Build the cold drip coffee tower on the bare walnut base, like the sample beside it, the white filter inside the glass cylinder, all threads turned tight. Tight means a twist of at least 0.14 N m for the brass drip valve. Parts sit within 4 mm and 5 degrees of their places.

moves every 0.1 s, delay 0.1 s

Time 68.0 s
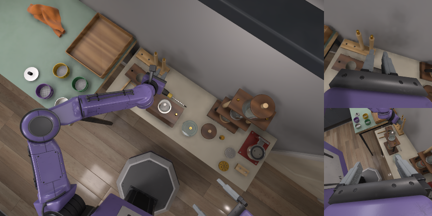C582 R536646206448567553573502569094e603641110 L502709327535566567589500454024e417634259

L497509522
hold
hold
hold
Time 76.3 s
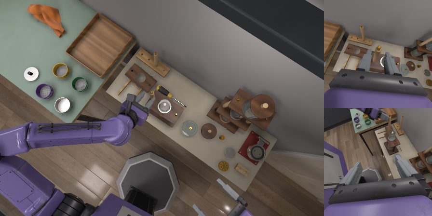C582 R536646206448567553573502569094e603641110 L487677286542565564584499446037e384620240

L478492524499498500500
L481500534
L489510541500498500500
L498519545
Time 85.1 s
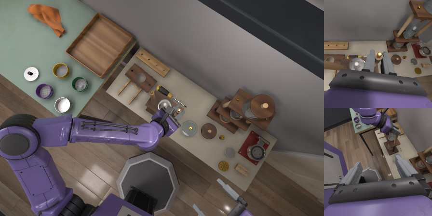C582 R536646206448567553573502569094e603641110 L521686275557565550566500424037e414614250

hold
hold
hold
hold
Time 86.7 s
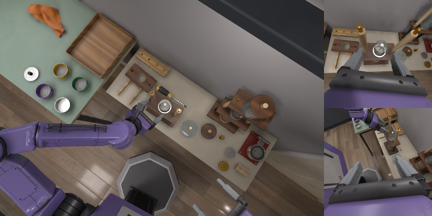C582 R535646206448567553573502569094e603641110 L490694279549572549572499431078e385623242

L460540540498498502500
L462540542498498502500
L466541543498498503500
L470541545498499503500
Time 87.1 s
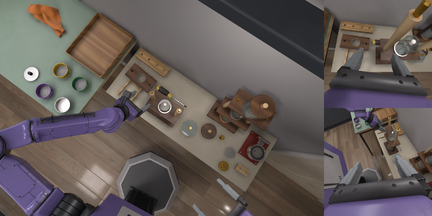C582 R536646206448567553573502569094e603641110 L476708294546574548573498432078e380632242

L475541548498499503500
L478542550497498503500
L481542551497498503500
L482542550497498503500e547498527
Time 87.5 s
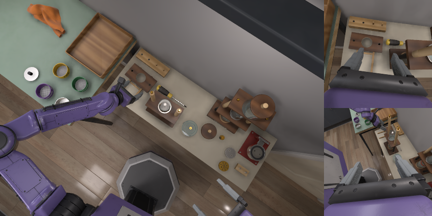C582 R536646206448567553573502569094e603641110 L467724311543578546574499433078e388633248

L483540549497498503500e546507526
L484537548498498503500e531525521
L487532541498498503500
L488526533498498502500
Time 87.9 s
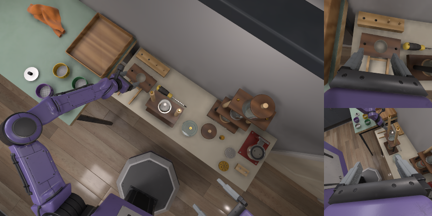C582 R536646206448567553573502569094e603641110 L461738328539581545576500435078e400640256

L492516520
hold
hold
L501499499
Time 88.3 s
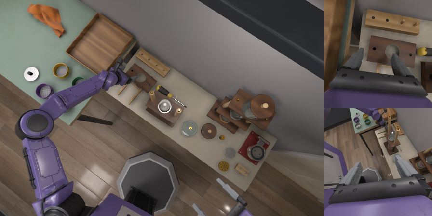C582 R535646206448567553573502569094e603641110 L458744335537582544577500436078e400646257

hold
L500501500
L503507504
L507514508
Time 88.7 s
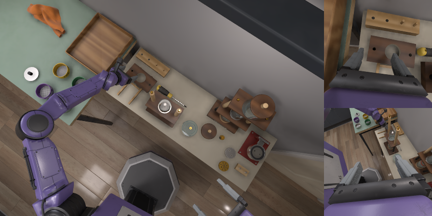C582 R536646206448567553573502569094e603641110 L458744335537582544577500436078e400647257

L510521511
L512523512
L510522512
L509519510
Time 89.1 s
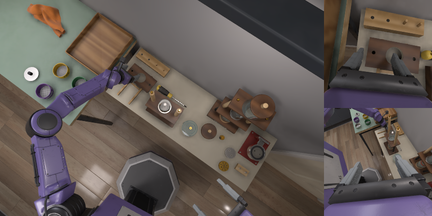C582 R536646206448567553573502569094e603641110 L462751338537582544577500436078e406655259

L505512506
L503506503
hold
hold
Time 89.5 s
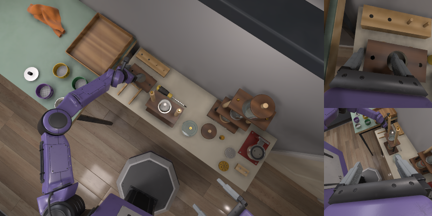C582 R536646206448567553573502569094e603641110 L464755341537582544577500436078e409659259

hold
L499500500500500500460
L499500500500500500460
L499500500500500500460
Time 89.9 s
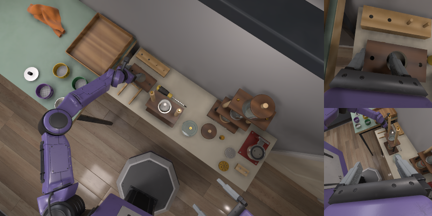C582 R536646206448567553573502569094e603641110 L464755341537582544577500436063e408659259

L500500500500500500490
L500500500500500500490
L500500500500500500490
hold
hold
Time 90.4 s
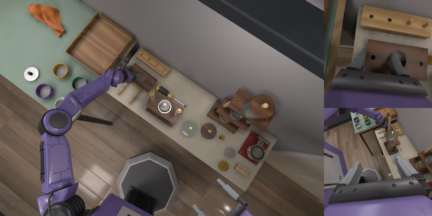C582 R536646206448567553573502569094e603641110 L464755341537582544577500436063e409659259

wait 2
L500488501
L501475502500501500500
L504456504
L508445503500502500500
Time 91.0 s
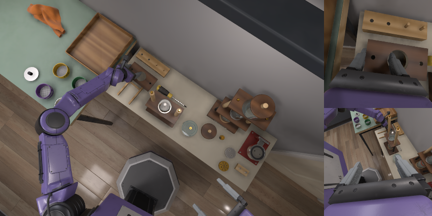C582 R536646206448567553573502569094e603641110 L464748341537582544576500435063e407654259

L512437501500503499500
L516436497500503500500e492464495
L520437492499503500500e495463494
L523438486499503500500e497462493
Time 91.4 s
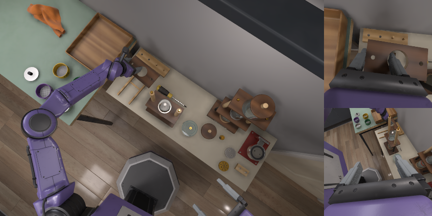C582 R535646206448567553573502569094e603641110 L469726341538582543574500433063e404642258

L527441480
L529443475
L530446471
L530447470500500500500
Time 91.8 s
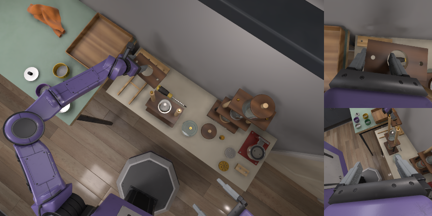C582 R536646206448567553573502569094e603641110 L479705333539582542573500432063e403629254

L530447470
L530447470500499500500
L529446471500498500500
L527447470499497500500
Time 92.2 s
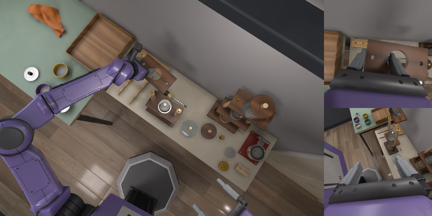C582 R536646206448567553573502569094e603641110 L489687323539582542574500433063e404617250

L522451468499496500500
L518459463499495500500e505470480
L512471455500493500500
L506484448500492500500
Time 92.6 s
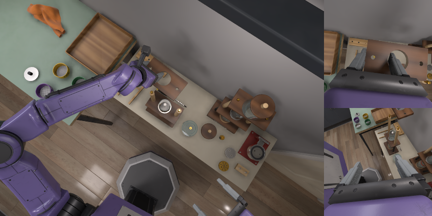C582 R536646206448567553573502569094e603641110 L496671310536582544578500437063e406607243

L501496448500492500500
L498505454500493500500
L498515469499495500500
L499520484
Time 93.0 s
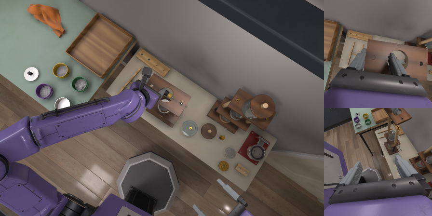C582 R536646206448567553573502569094e603641110 L496672293532582548583500444063e405600236

L500517495
hold
hold
hold
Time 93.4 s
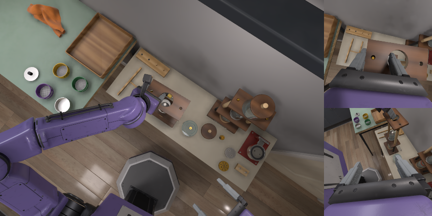C582 R536646206448567553573502569094e603641110 L496676292532582547583500445063e405601237

hold
hold
L500502500499501500500
L499503499499503501500
